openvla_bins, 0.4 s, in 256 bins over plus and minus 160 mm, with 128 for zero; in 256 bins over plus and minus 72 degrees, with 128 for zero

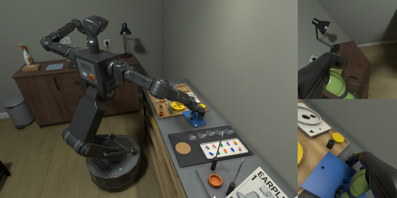R 345 130 1244, 2 78 63, 91 -27 31, 76, tips 15 1 125, 24 92 126, 6 92 125, -10 40 66, -21 39 59. L -536 -525 1616, 3 84 55, -64 44 -63, 96, tips 15 12 123, 21 -106 124, 4 -106 125, -13 -107 122, -28 -104 102. Base. Camera 815, -3 -84 -55

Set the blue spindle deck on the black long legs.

128 128 128 128 128 128 181 128 130 128 128 125 128 128 124 128 128 128 128 128 128 128 128 128 128 128 128 128 255 128 128 128 128 128 128 128 128 128 128 128 128 128 128 128 128 128 128
